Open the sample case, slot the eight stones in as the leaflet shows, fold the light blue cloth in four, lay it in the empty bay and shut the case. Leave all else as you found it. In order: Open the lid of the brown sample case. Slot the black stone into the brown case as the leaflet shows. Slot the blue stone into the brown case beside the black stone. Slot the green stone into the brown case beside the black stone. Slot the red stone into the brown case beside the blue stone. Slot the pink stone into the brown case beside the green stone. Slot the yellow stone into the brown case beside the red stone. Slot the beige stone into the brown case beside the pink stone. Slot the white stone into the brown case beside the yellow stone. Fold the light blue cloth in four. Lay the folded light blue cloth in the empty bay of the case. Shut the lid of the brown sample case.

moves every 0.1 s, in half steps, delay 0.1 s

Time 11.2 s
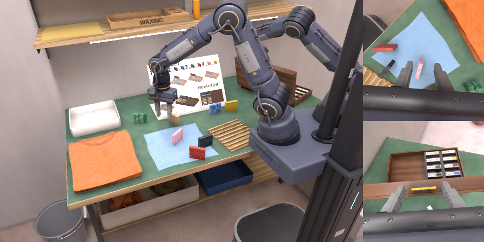C533 R606634601552571548568500426070e611563507 L479650487500600500408500540040e538545462

R444504438491454507500
R434518427485442510500
R429524420483434509500
R429524418483432507500
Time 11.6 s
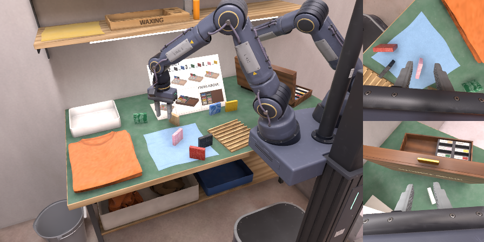C533 R593636587528578556590500456036e620553497 L479650487500600500408500540040e538545462

R429524418483434505500
R428524414480432503500
R432522415480432501500
R434524415480434499500
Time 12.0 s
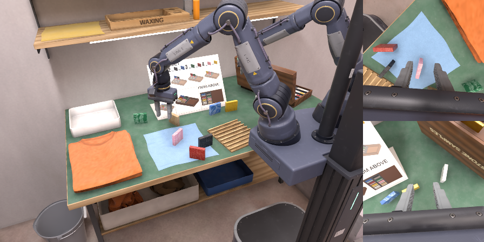C533 R576642568497586551600499507036e630547498 L479650487500600500408500540040e538545462

R434524415481434497500
R434524411483432493500
R436524411484432490500
R440530412484432490500
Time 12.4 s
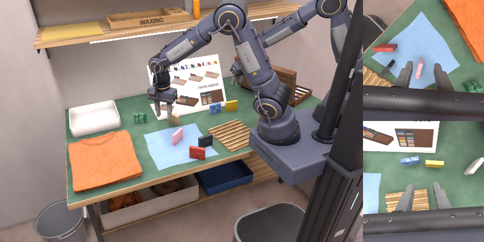C533 R561647550479592533583499555036e631547507 L479650487500600500408500540040e538545462

R442534412486432488500
R444534415488434486500
R444534415489434483500
R447536417491434483500
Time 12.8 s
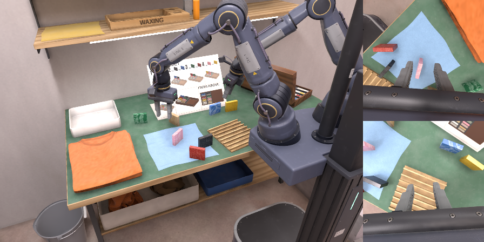C533 R547654531477597512545500589036e623554517 L479650487500600500408500540040e538545462

R447540417495432483500
R447540419497432482500
R449540421499432482500
R452542424503434483500
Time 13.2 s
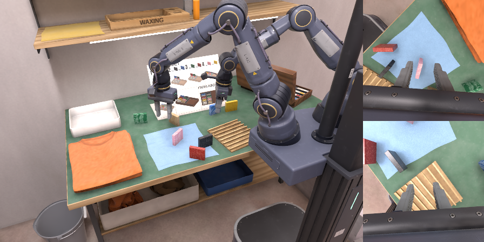C533 R534663513489599499494500600036e608570518 L479650487500600500408500540040e538545462

R455544432504444487500
R463546441502456490500
R474540462503474495500
R486532478502490500500
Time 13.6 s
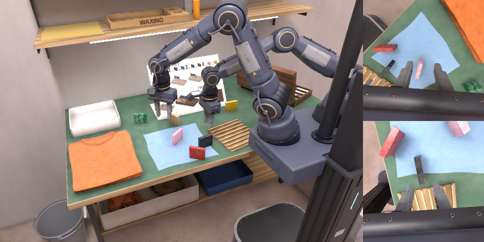C533 R525673499500600499456501590036e596587510 L479650487500600500408500540040e538545462

R496516490
hold
R502498498
hold
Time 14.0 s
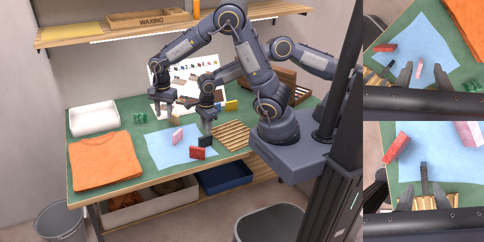C533 R523677497500600500455500589036e595589509 L479650487500600500408500540040e538545462

R502500500
R502514502
R502532502
R502544500
R502546500
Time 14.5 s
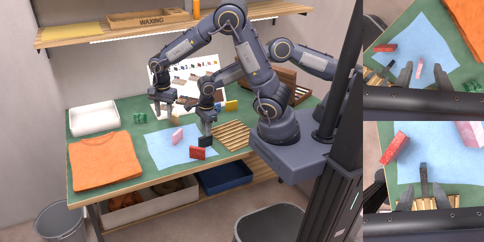C533 R523682497500600500455500589036e594592509 L479650487500600500408500540040e538545462

R502538500
R502528500502500500464
R504514499
R504506499
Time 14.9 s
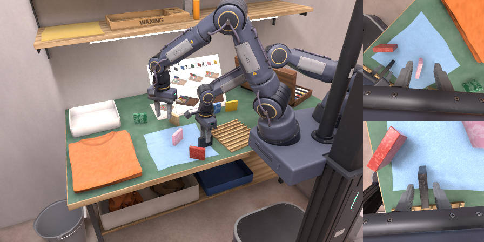C533 R523690497500600500455500589035e593596508 L479650487500600500408500540040e538545462

R502500500
hold
hold
hold
hold
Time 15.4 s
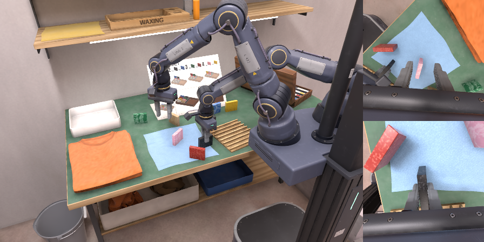C533 R523690497500600500455500589014e593597508 L479650487500600500408500540040e538545462

hold
hold
R504500499
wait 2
R507476503
R515450508500502500500
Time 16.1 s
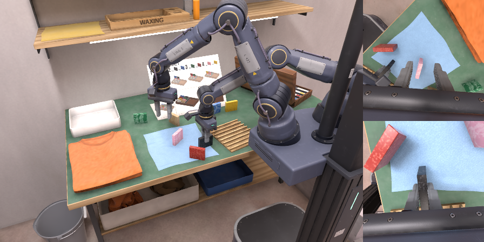C533 R523688498500600500455500589014e593595509 L479650487500600500408500540040e538545462

R534428525498508500500
R557420542498514500500
R574418557500520500500
R584424562500522500500
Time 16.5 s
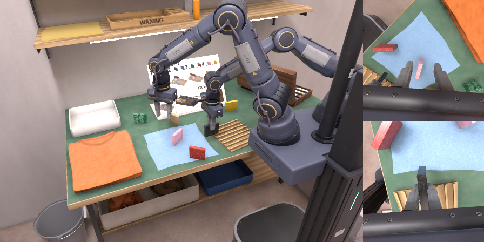C533 R534672506499600500463500593014e603576516 L479650487500600500408500540040e538545462

R587430565500522498500
R590434569500522498500
R589436567500522498500
R587436567500522500500
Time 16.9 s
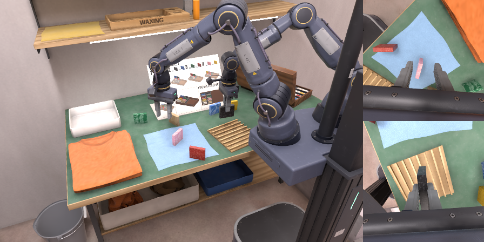C533 R553658520499600499479500598014e620559524 L479650487500600500408500540040e538545462

R588432569502522500500
R587428567500522498500
R585424566500522498500
R581422566500522498500
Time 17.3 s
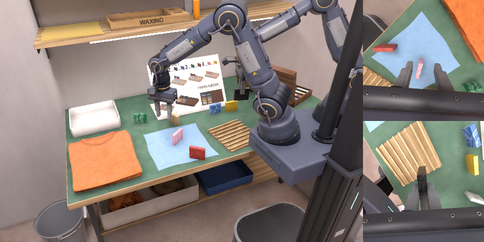C533 R572643535499600500496500600014e641547528 L479650487500600500408500540040e538545462

R581426564500522498500
R583430566500522500500
R592442569500522500500
R598456572500522498500
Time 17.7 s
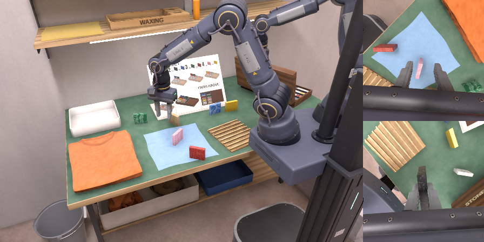C533 R590629550499600499512501599014e660541528 L479650487500600500408500540040e538545462

R601468575502522498500
R603476575502522500500
R605484577500522500500
R603488575500520500500
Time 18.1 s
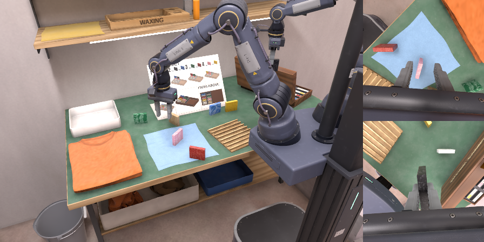C533 R612624566499600500529501596014e675540527 L479650487500600500408500540040e538545462

R603492577500522500500
R599498576500522500500
R599504578502522498500
R595510578502520498500
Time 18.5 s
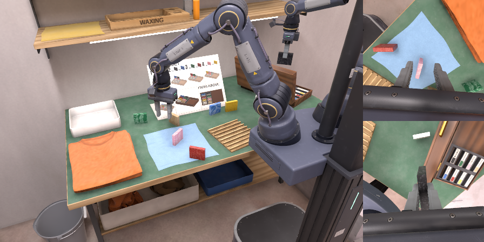C533 R634624583500600500544501590014e683540527 L479649487500600500408500540040e538545462

R592524583500520500500
R582538584500522500500
R561560584502522500500
R534582574502522500500e464530566
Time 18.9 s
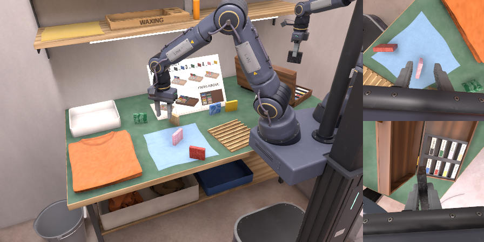C533 R651632601500600499558501581014e682544536 L479649487500600500408500540040e538545462

R496598553502522500500
R465606534502522500500
R448610518500522500500
R443604509500520500500
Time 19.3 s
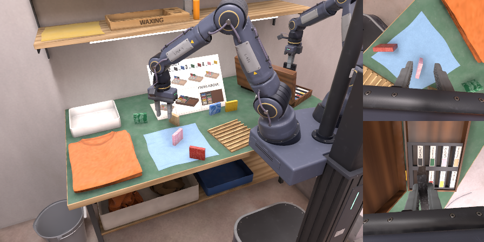C533 R647656610500600499571500571014e671553551 L479649487500600500408500540040e538545462

R448598502502514502500
R463584498502506502500
R479564497
R491544497
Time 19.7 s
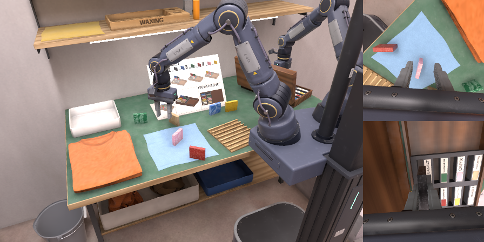C533 R638675611500600500575500566014e663562560 L479650487500600500408500540040e538545462

R499520496
hold
hold
hold
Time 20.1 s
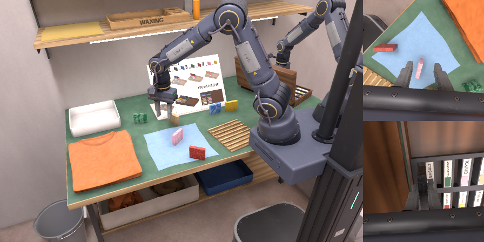C533 R638677611500600500575500566014e662563561 L479649487500600500408500540040e538545462

R500498500
hold
R500502498
R500510498
R500514498
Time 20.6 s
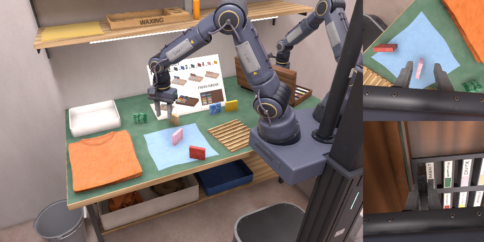C533 R638678611500600500575500566014e662564562 L479649487500600500408500540040e538545462

R500514500
R500514500
R500514498
R502516498
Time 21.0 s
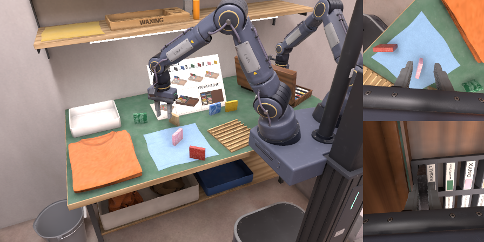C533 R637682611500600500575500566014e661566563 L479650487500600500408500540040e538545462

R502520498
R502522500
R502522500
R502516498
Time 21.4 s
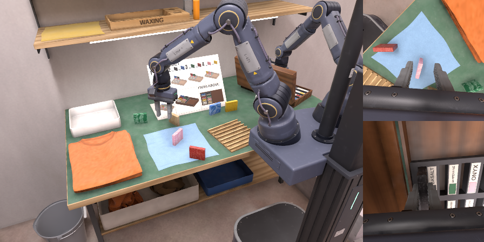C533 R637687611500600500575500566014e660569565 L479650487500600500408500540040e538545462

hold
hold
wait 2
R502500500502500500522
hold
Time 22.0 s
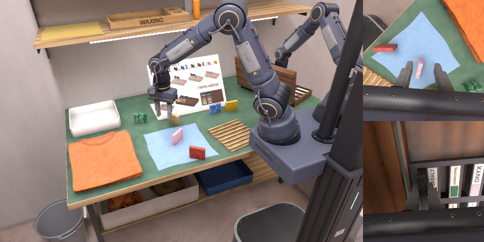C533 R637688611500600500575500566014e659570565 L479649487500600500408500540040e538545462

hold
hold
hold
hold
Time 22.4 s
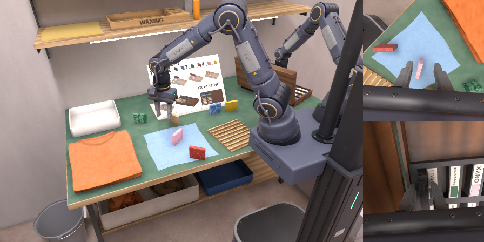C533 R637689611500600501575500566036e659570565 L479650487500600500408500540040e538545462

R502494498
R502476498
R504454499
R512434502500496502500
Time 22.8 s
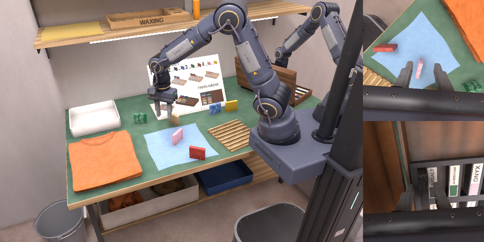C533 R637685611500600501575500566036e660567563 L479650487500600500408500540040e538545462

R525422504500490500500
R542416508500484500500
R550412507498478500500
R538406496498474500500
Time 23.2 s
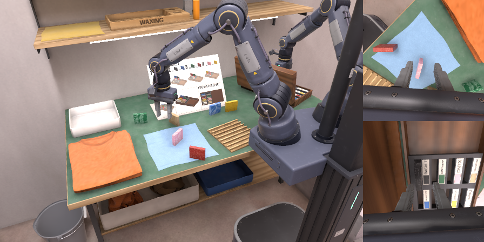C533 R644668612499600501569500572036e670558556 L479650487500600500408500540040e538545462

R514402484500474500500
R486406472500474500500
R464410463500474500500
R447420460500476498500
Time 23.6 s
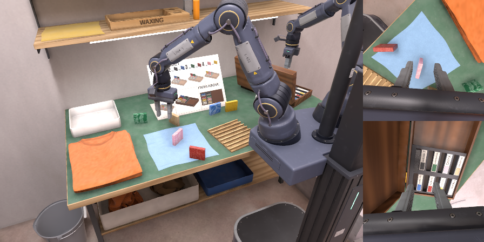C533 R644647608499600501553500585036e675549546 L479649487500600500408500540040e538545462

R437428457500474498500
R430436456500474500500
R426446455500476500500
R416458454498474500500
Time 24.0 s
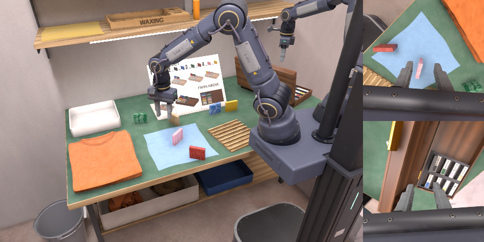C533 R630632599500600501536499593036e673545540 L479650487500600500408500540040e538545462

R412472455498474500500
R409488459500476500500
R405504462500476500500
R405520464500474502500
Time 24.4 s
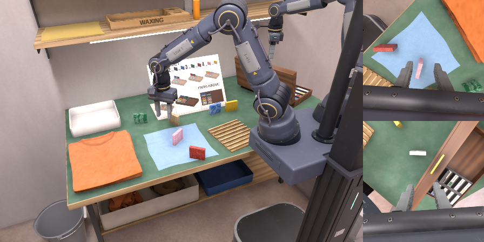C533 R610627590500600500517500599036e664546541 L479650487500600500408500540040e538545462

R408532466500474502500
R413540471500474500500e431526513
R413548475500474500500
R417554476500474502500
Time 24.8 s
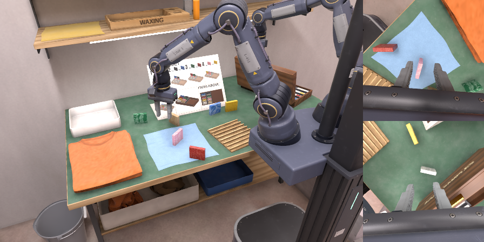C533 R589635584500600500497500600036e649552544 L479650487500600500408500540040e538545462

R421558476500474502500
R422560478500474502500
R422560478500476502500
R422562478500476502500
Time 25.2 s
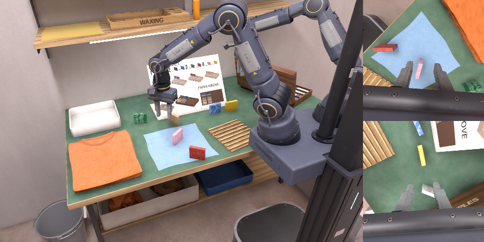C533 R570648579500600500477500597036e634563547 L479650487500600500408500540040e538545462

R426562477500474500500
R425566475500474500500
R428568477502476502500
R434568480502478502500
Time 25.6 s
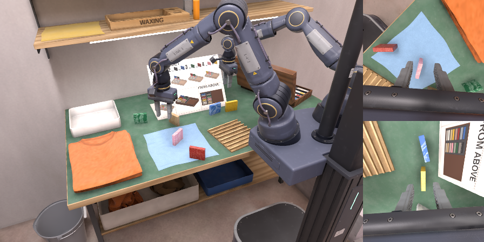C533 R553663575501600500459501591036e619577548 L479650487500600500408500540040e538545462

R447564482500482502500
R466554487500490502500
R483538493
R495518497
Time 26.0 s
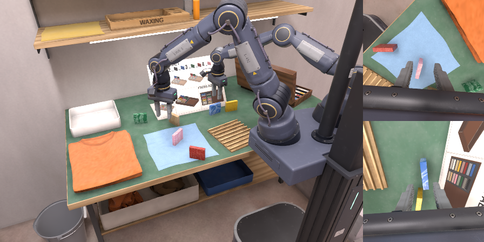C533 R542676571500600500449500586036e611589546 L479650487500600500408500540040e538545462

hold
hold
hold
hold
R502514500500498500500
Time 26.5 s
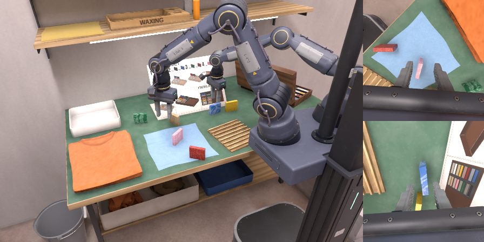C533 R542678571500600500450500586036e611590546 L479650487500600500408500540040e538545462

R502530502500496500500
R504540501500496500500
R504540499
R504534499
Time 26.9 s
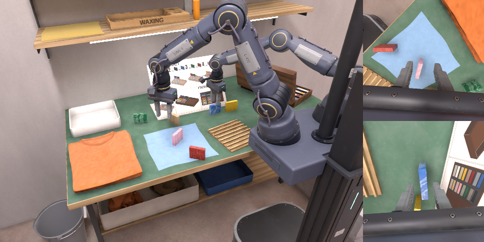C533 R542685572500600500447500585036e609594547 L479650487500600500408500540040e538545462

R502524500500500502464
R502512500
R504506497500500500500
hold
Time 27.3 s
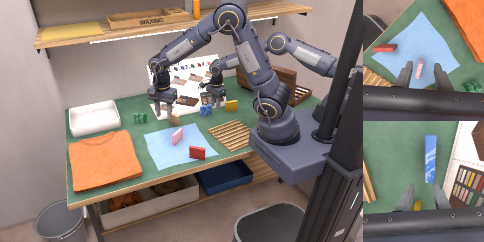C533 R542690572500600500447500585020e609597548 L479650487500600500408500540040e538545462

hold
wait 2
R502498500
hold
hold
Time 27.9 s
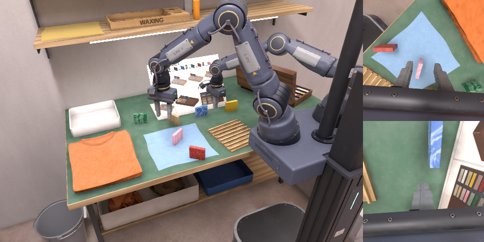C533 R542690572500600500447500585000e609597548 L479650487500600500408500540040e538545462

R502482500500500500536
R502464500
R504452499
R504452501
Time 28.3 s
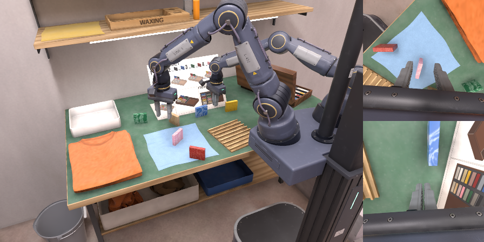C533 R542684572500600500447500585018e610593547 L479650487500600500408500540040e538545462

R505460503
R505472503
R504484501
hold
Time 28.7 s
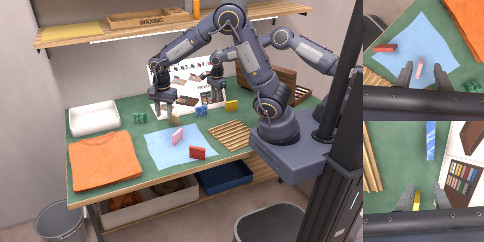C533 R542677573500600500447500585036e611590547 L479650487500600500408500540040e538545462

hold
hold
B500505500
B500517500
B500532500
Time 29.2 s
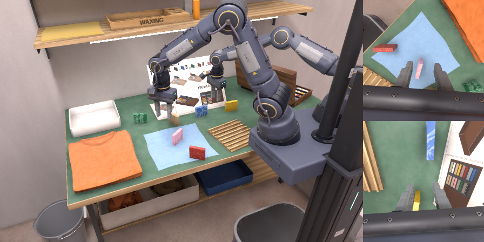C533 R541677572500600500448500585036e608590546 L478649486499600500408499540040e535545461

B500542500
B500541500
B500531500
B500514500
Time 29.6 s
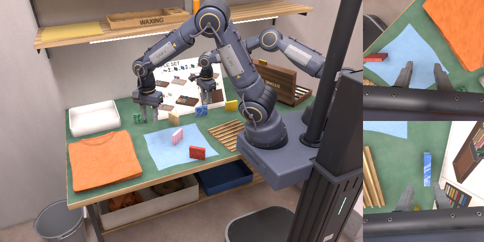C533 R524677565500600500447500585036e593590540 L460650480500600500408500540040e520545455

hold
hold
hold
hold
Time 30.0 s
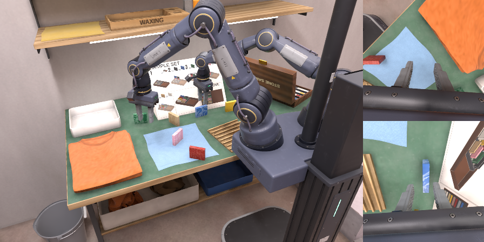C533 R524677566500600500448500585036e592590540 L461649480499600500408499540040e520545454

hold
hold
hold
R500510502500506500500
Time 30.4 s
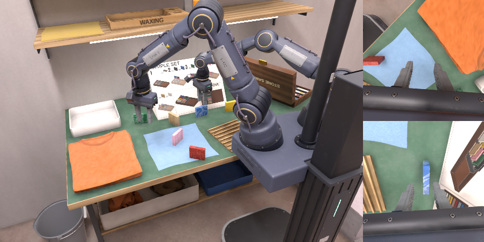C533 R523677565500600500447500585036e592590540 L460650479500600500408500540040e519545454

R499526504500512500500
R499538504500512500500
R500544502500508502500
R502540500500506502500
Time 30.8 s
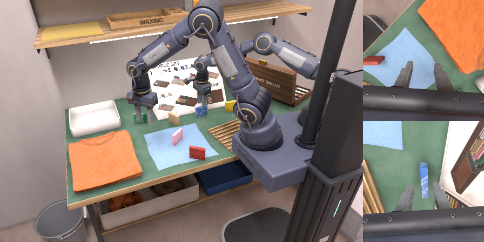C533 R523684566500600500454500589036e590595540 L460650479500600500408500540040e519545454

R504530499500502500464
R502516500
R502506500
hold
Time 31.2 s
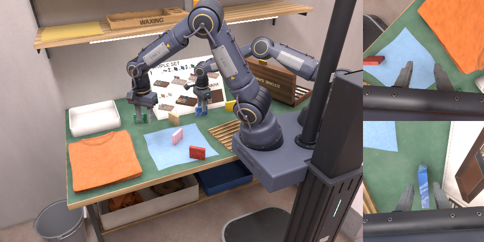C533 R523690566500600500455500589036e589598540 L460650479500600500408500540040e520545454

hold
hold
hold
hold
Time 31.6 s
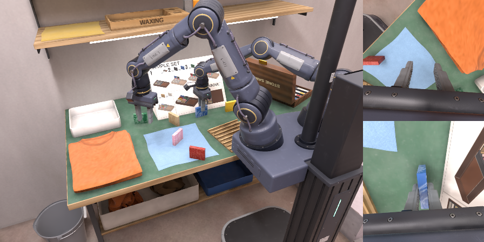C533 R523690566500600500455500589014e589598540 L460650479500600500408500540040e520545454

hold
hold
hold
R502496498
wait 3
R508474499
R516448502502502502500
R538428508502508502500
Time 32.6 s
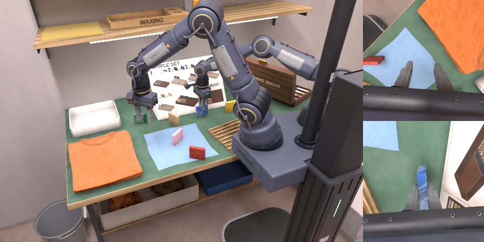C533 R524684566499600500455499590014e591593540 L460650479500600500408500540040e520545454

R563422515500516500500
R580422518498520500500
R586432519498520498500
R592436522500522498500
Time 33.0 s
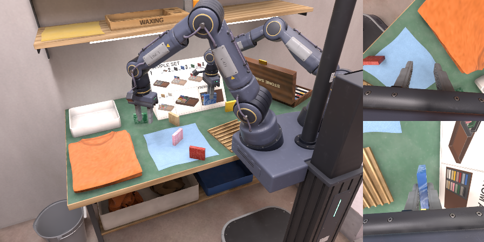C533 R539669570499600500468499595014e605575542 L460650479500600500408500540040e519545454

R592438520500522498500
R594438522500524500500
R594440522500522500500
R594442520500522498500
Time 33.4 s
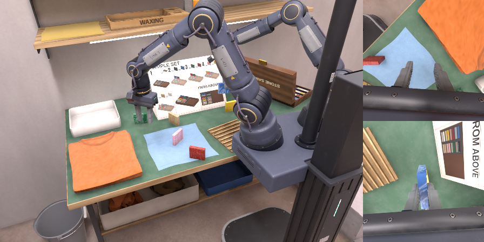C533 R559656575499600501484499599014e621560541 L460650479500600500408500540040e519545454

R594444520500522498500
R594442520500522500500
R594442518498522500500
R596438518498522500500
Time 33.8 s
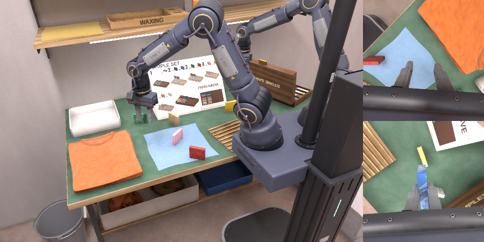C533 R580644579499600500501500600014e637550537 L460650479500600500408500540040e519545454

R594438518500522500500
R594438518500522498500
R590440517500522498500
R592440516500522500500
